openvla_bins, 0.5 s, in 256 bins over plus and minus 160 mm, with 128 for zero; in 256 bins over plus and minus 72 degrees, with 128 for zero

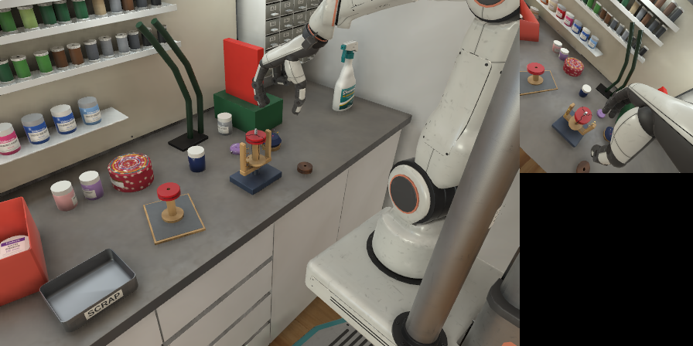R 54 -189 1035, 1 82 57, -84 -31 45, 78, tips 21 17 176, 33 116 178, 9 116 178, -14 57 94, -30 55 84. Base. Camera 687, 0 -82 -58

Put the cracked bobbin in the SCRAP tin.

83 157 133 128 121 123 146 128 128 128 128 128 128 128 128 128 128 128 128 128 128 128 128 128 128
